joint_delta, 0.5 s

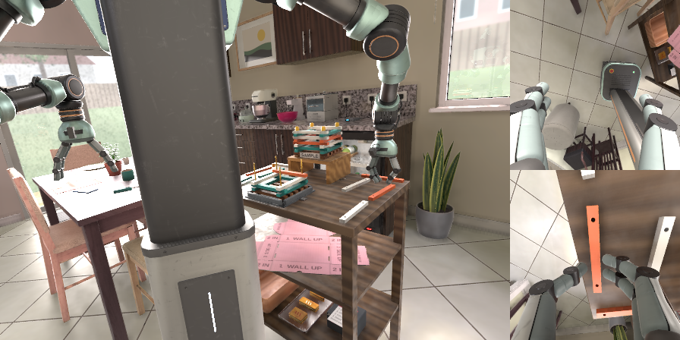R joints -32 59 63 78 -48 -57, 192 -660 55, 0 0 -100, 90 43 0, 21, tips 0 -20 146, 12 19 147, -12 19 147. L joints -29 35 138 31 -102 116, 259 299 221, 0 0 -100, 0 -100 0, 126, tips 0 75 145, 12 -74 147, -12 -74 147. Torso joints 930. Base. Camera -626 -9 385, 94 -21 -26, -24 -97 -9

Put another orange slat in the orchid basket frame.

R597428400442481427498t500502500i500498500m500498500
